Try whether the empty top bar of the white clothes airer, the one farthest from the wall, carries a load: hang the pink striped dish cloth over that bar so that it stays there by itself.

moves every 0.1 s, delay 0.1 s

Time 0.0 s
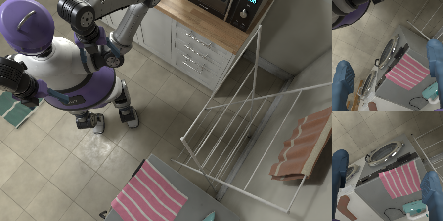C573 R399679311500600500599500517100e323645325 L442671351500600500599500517100e484654408

hold
L501500500
L506501499499499500500
L514503497498497501500
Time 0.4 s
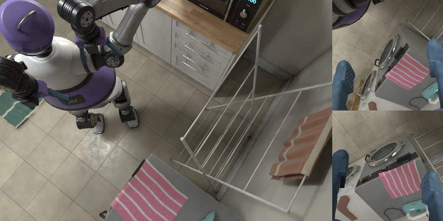C573 R399679311500600500599500517100e323645325 L443671351500600500599500517100e485655408

L522505495498495502500e512511505
L531508494497494503500e515516508
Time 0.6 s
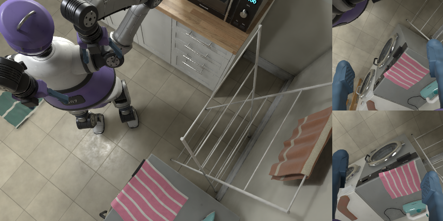C573 R399679311500600500599500517100e323645325 L446672350499600498598502520100e487657409

L538512493496493504500e520522508
L544518492497492504500e524526507
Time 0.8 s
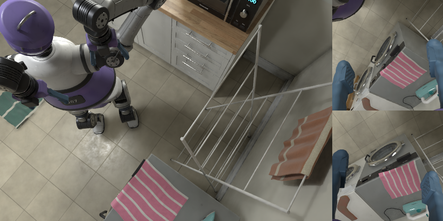C573 R399679311500600500599500517100e323645325 L454674348496600495597505525100e492662411

L548524490497492504500e526531505
L550531488498493504500e528536503
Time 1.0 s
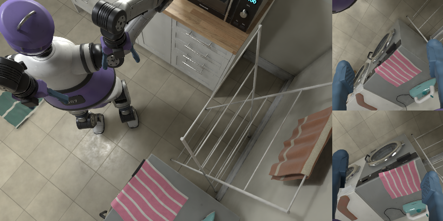C573 R399678311500600500599500517100e323645325 L464679346493599493595509531100e498669412

L550539487499494504500e528540500
L547546484500495503500e528543496
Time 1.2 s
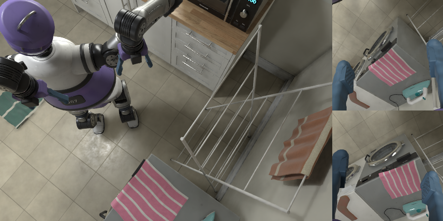C573 R399678311500600500599500517100e323645325 L475686344489599491593513535100e505678412

L541553481501496503500e527546490
L533558479502499502500e525547485
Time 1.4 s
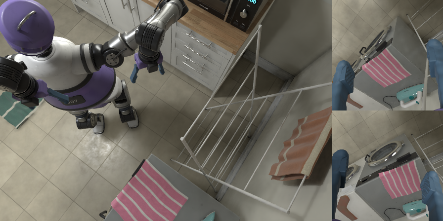C573 R399678311500600500599500517100e323645325 L486697340486599491591516539100e511689410

L524560476503502500500e522546480
L514561473503504499500e519546473
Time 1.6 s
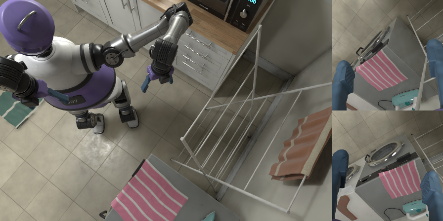C573 R399678311500600500599500517100e323645325 L492710335484598493590518539100e516699405

L504560471503507498500e515543469
L495556470502509497500e512539466
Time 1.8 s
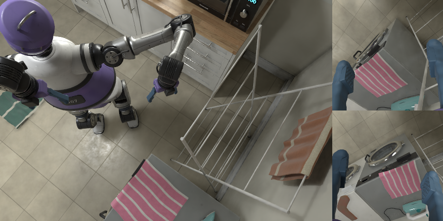C573 R399678311500600500599500517100e323645325 L494724329484599496592516536100e519709398

L489552470502510496500e507538464
Re499499499 L484545471501511495500e504532463
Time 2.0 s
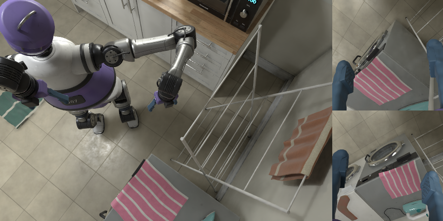C573 R399679311500600500599500517100e323645325 L493736322486599499595514529100e521718390

L480539473500512495500e501525465
L478532476499512494500e499520468
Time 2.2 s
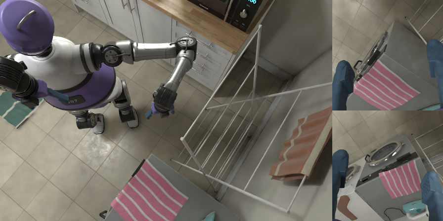C573 R399679311500600500599500517100e323645325 L489746316490599501597510520100e521724382

L479526479499511495500e497516470
L481520483499510495500e497512475
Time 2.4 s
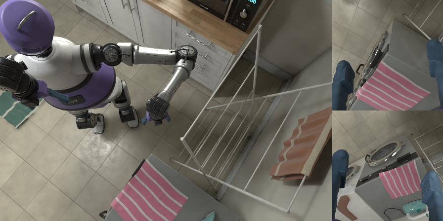C573 R399678311500600500599500517100e323645325 L484753311494600502599506511100e521728375

L484515487498508496500e497508481
L488510491498505497500e498505488
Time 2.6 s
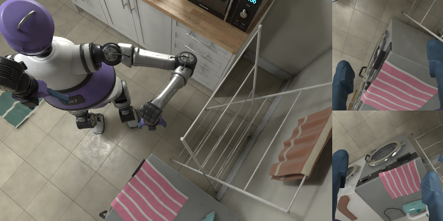C573 R399679311500600500599500517100e323645325 L480757307498600501600502504100e520730370

L493506495499503498500
L497503498
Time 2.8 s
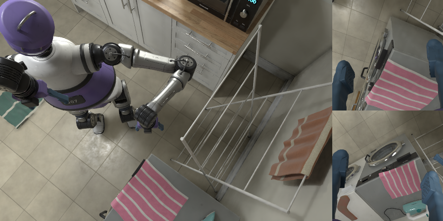C573 R399679311500600500599500517100e323645325 L478759305500600500600500501100e519730368

hold
L500500500
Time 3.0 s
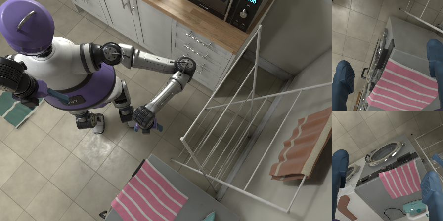C573 R399679311500600500599500517100e323645325 L477759305500600500600500500100e519731368

hold
hold
L500502494
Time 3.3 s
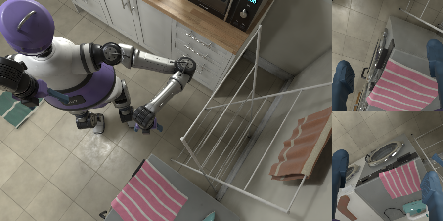C573 R399679311500600500599500517100e323645325 L477759305500600500600500500100e519731368

L499505486e498499489
L498509477e496500482
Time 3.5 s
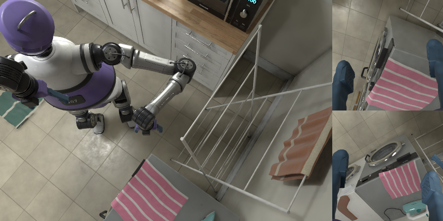C573 R399678311500600500599500517100e323645325 L477760302500600500600500500100e519731365

L498513469500501500470e494502477
L498517463e491505472
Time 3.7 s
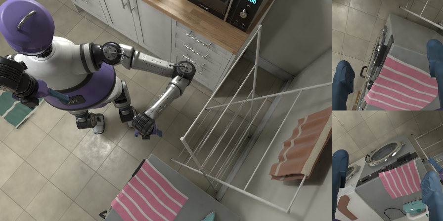C573 R399678311500600500599500517100e323645325 L477763295500600501600500499100e517731360

L498519459e488509469
L498518456e486510468
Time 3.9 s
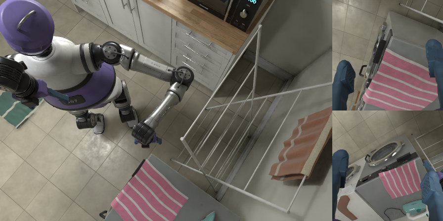C573 R399679311500600500599500517100e323645325 L476767286500600501600500499078e515733353

L498517456e486502469
L498516456e484498468
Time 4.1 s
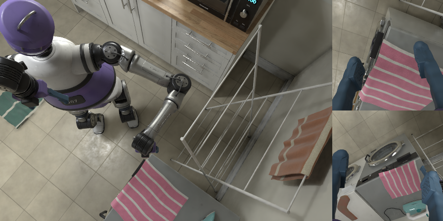C573 R399679311500600500599500517100e323645325 L476771276500600501600500499070e511734345

L498515456
L497517458
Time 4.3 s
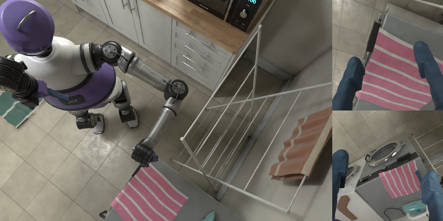C573 R399678311500600500599500517100e323645325 L475775267500600501600500499070e507734338

L498518463
L499518473
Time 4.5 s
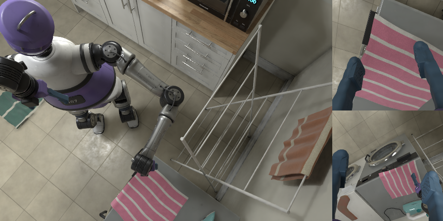C573 R399679311500600500599500517100e323645325 L475779258500600501600500499070e502735332

L499517484
L499512493
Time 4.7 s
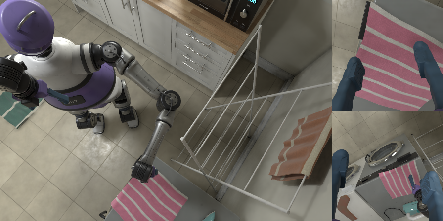C573 R399679311500600500599500517100e323645325 L475783254500600501600500499070e500736329

L500505498
hold
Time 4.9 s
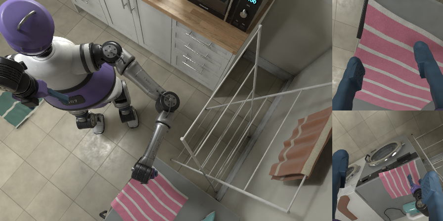C573 R399679311500600500599500517100e323645325 L475784254500600501600500499070e500737329

hold
L500510500
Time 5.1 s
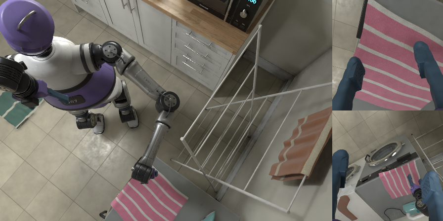C573 R399679311500600500599500517100e323645325 L475784254500600500600500499070e500737329

L500522500
L499532499
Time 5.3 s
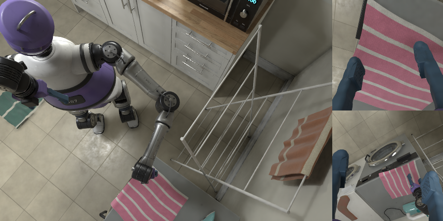C573 R399679311500600500599500517100e323645325 L475789254500600500600500499070e499739330

L499536499
L499534500
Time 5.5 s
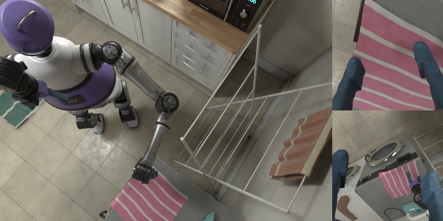C573 R399679311500600500599500517100e323645325 L474797254500600500600500499070e498742330

L500531501
L500527500
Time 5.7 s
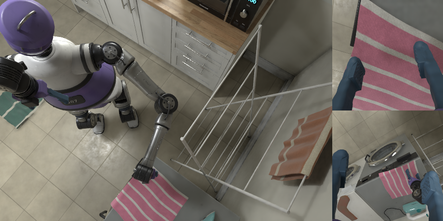C573 R399679311500600500599500517100e323645325 L474804254500600500600500499070e498744330

L500523499
L500519500
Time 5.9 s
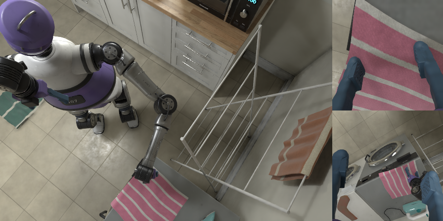C573 R399679311500600500599500517100e323645325 L474809254500600500600500499070e497746330

L500515501
L500509500
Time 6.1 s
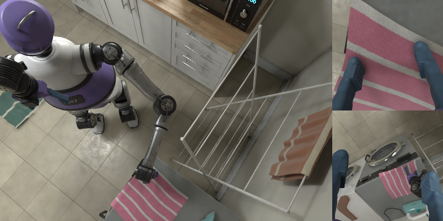C573 R399678312500600500599500517100e323645325 L474811254500600500600500499070e496747330

hold
hold
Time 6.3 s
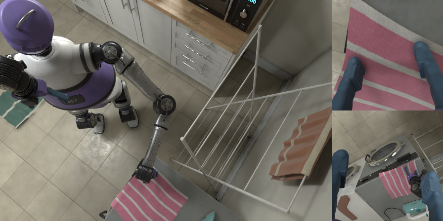C573 R399678312500600500599500517100e323645325 L474811254500600500600500499070e496747330

L499506501500500500490
L499504501500500500490
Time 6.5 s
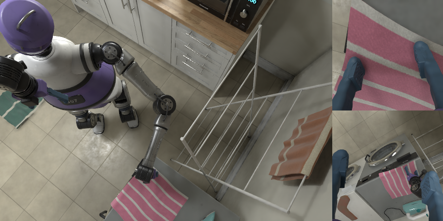C573 R399679312500600500599500517100e323645325 L474811254500600499600500499070e496747330

L499503501501500500490
L498503501
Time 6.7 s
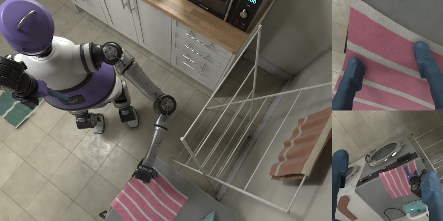C573 R399679311500600500599500517100e323645325 L474811254500600500600500499061e496747330

L498504501500500500490
L498504501500500500490
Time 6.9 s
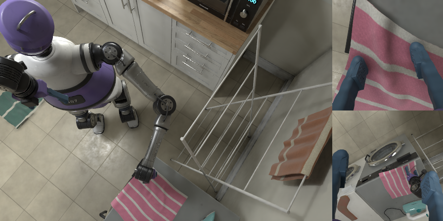C573 R399678311500600500599500517100e323645325 L473811254500600500600500499052e496747330

L500504501501500500490
L500504501501500500490
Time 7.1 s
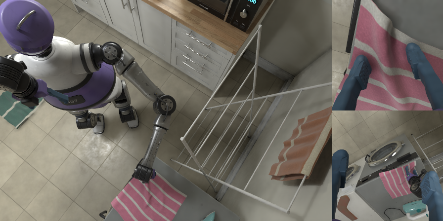C573 R399678311500600500599500517100e323645325 L473811254500600500600500499046e496747330

L499504501500500500490
L498504501500500500490
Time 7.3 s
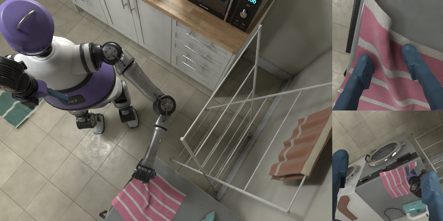C573 R399678311500600500599500517100e323645325 L473811254500600500600500499033e496747330

L499504501500500500490
L499503501500500500490
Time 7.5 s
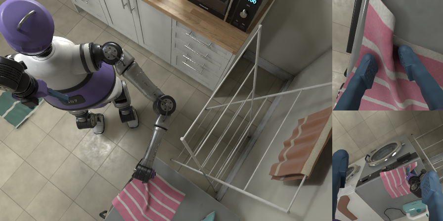C573 R399678311500600500599500517100e323645325 L473811254500600500600500499027e496747330

L500503501501499500490
L500503501501500500490
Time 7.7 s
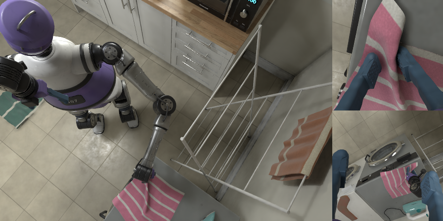C573 R399678311500600500599500517100e323645325 L473811254500600500600500500013e496747330

L500502500500500500493
L500502500500500500494
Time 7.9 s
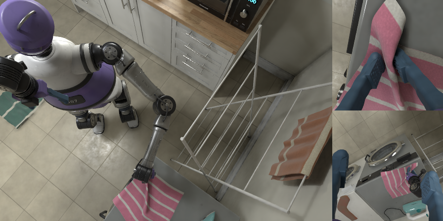C573 R399678311500600500599500517100e323645325 L473812254500600500600500500003e496748330

hold
L500494500
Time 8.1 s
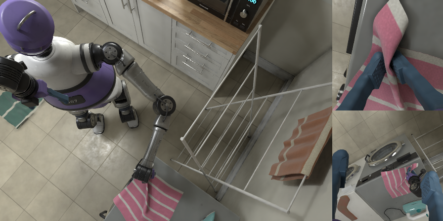C573 R399678311500600500599500517100e323645325 L473812254500600500600500500002e496748330

L500484500
L500471500
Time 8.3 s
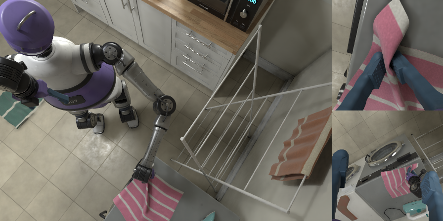C573 R399679311500600500599500517100e323645325 L473810254500600500600500499002e496747330

L500462501
L500457500
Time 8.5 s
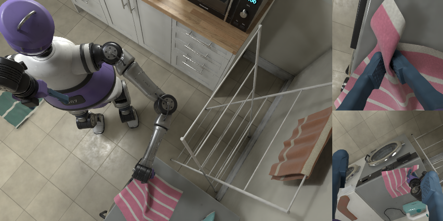C573 R399678311500600500599500517100e323645325 L473800254500600500600500499002e498743330

L500455499
L500454500
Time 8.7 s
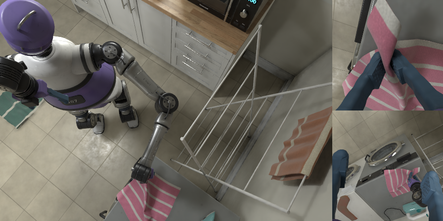C573 R399678311500600500599500517100e323645325 L473790254500600500600500499002e499739329

L500455501
L500463500
